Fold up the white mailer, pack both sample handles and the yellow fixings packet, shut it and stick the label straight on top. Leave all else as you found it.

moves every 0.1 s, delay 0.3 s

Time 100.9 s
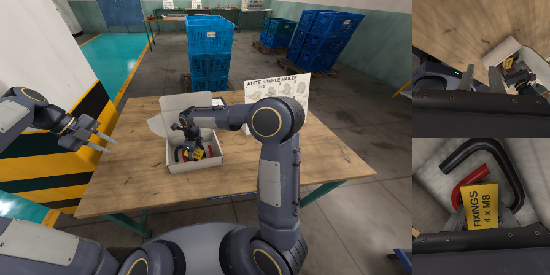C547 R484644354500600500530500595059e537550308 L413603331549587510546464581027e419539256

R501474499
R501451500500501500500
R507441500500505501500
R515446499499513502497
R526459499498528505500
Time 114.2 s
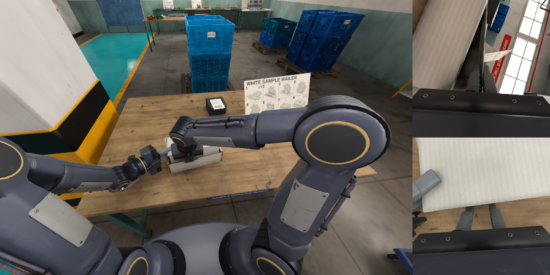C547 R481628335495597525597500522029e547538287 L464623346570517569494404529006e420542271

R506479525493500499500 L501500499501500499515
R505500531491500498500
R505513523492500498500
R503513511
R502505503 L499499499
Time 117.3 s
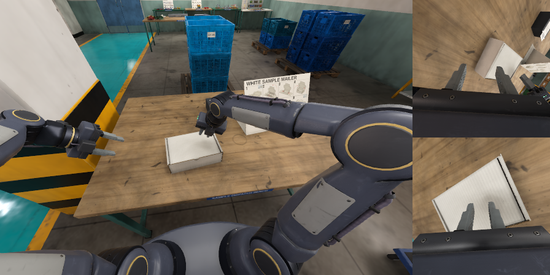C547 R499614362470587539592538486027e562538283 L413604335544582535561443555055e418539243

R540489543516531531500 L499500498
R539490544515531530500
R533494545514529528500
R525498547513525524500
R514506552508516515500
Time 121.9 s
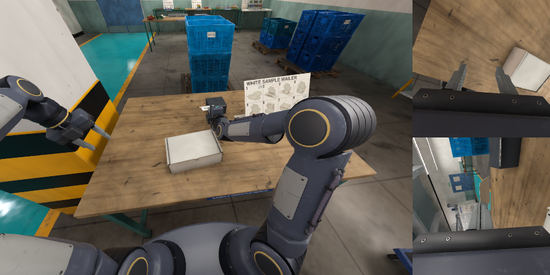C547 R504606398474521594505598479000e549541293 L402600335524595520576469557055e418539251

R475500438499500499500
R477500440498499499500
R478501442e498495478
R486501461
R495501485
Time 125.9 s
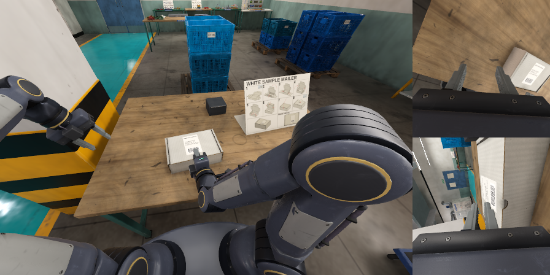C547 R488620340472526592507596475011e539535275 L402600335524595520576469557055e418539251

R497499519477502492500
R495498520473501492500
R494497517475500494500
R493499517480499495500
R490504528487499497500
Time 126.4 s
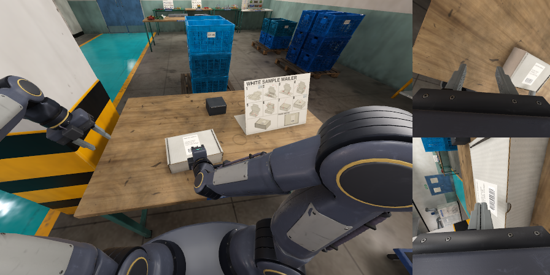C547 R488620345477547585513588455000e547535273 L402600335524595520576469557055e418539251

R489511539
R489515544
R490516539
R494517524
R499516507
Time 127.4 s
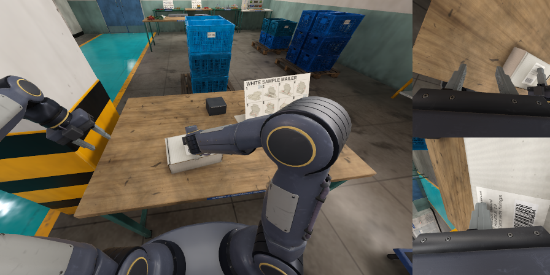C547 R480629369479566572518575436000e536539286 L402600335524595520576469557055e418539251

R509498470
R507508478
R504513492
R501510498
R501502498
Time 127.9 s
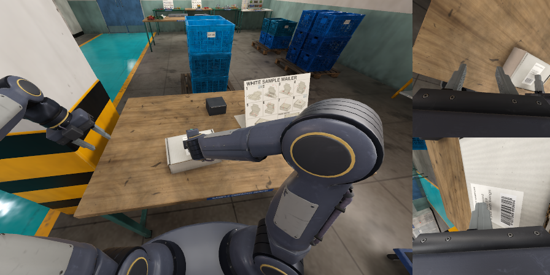C547 R482626361479567571518574436000e541537281 L402600335524595520576469557055e418539251

R501495496
R503489491
R507490479
R509499471
R506508478
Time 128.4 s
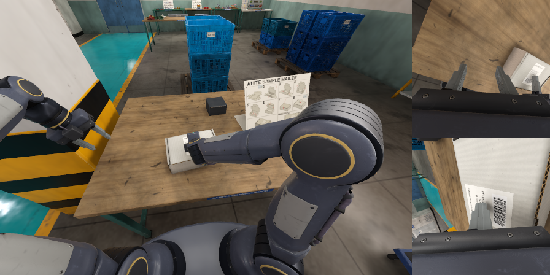C547 R483629359480567572518575436000e540537281 L402600335524595520576469557055e419539251

R502513491
R501510498
hold
hold
R503485500
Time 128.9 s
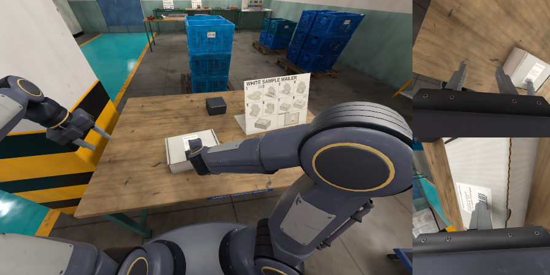C547 R485629351480567572518575436000e544536277 L402600335524595520576469557055e418539251

R507468500499500499540
R522459501500501500540
R539463501500503500540
R552469502500504500540
R556473503500504500540
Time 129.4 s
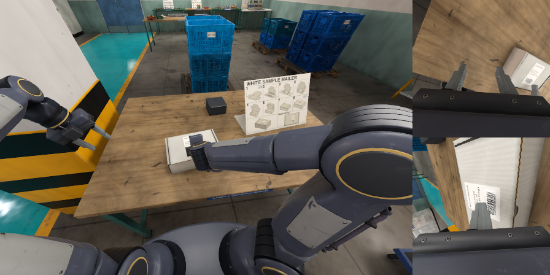C547 R487621351480567572518574436000e549535275 L402600335524595520576469557055e419539251

R558474503500504500540
R558474503500504500531
R557474503500504500500
R558474503500505500500
R557474503500505499500
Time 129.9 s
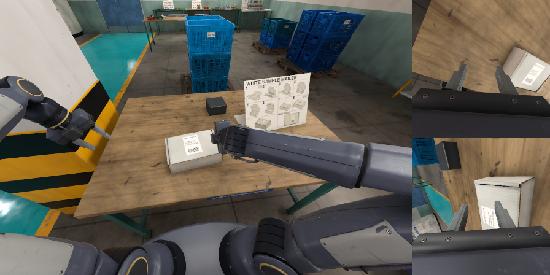C547 R514606352484567573514574435057e576539262 L402600335524595520576469557055e418539251

R554476503500504499500e527519480
R535484501
R513494500500501500500
hold
hold
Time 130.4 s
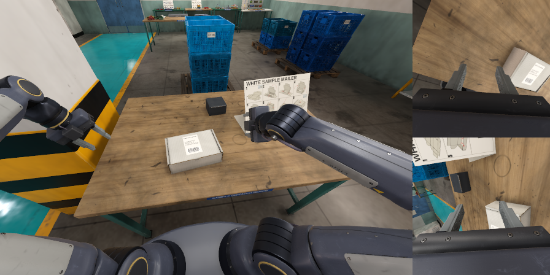C547 R542594354489567573509574434066e593549249 L402600335524595520576469557055e418539251

hold
hold
hold
R499499499
hold
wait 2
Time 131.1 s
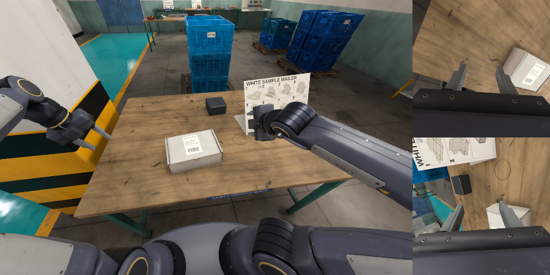C547 R543593354490567574509574434066e595550248 L402600335523595520576469557055e418539251

hold
hold
hold
hold
hold
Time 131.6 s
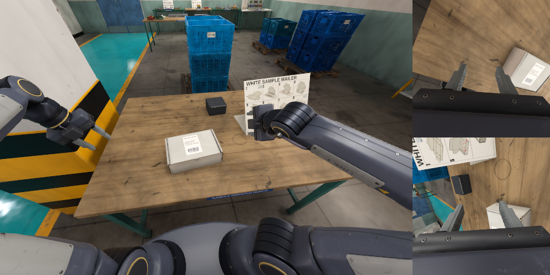C547 R543593354490567574509574434066e595550248 L402600335524595520576469557055e418539251

hold
hold
hold
hold
hold
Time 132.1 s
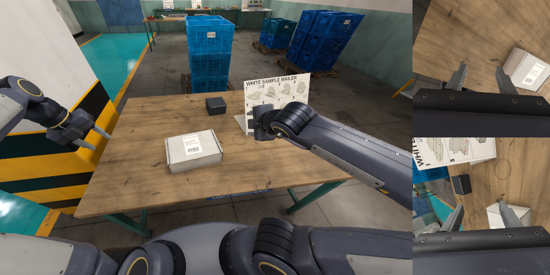C547 R543593354490567574509574434066e595550248 L402600335524595520576469557055e418539251

done
